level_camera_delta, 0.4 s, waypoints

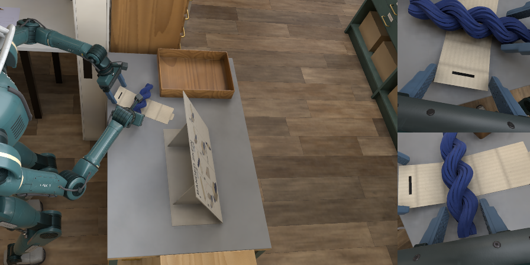R 7 1426 982, 20 77 61, 95 -1 -30, 53. L -66 1416 1080, 44 88 -15, -31 0 -95, 89. Base. Camera 1448, 16 83 54, 98 -19 0

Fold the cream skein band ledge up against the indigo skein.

R501507498498500501491 L511483496511500530495 B500500500
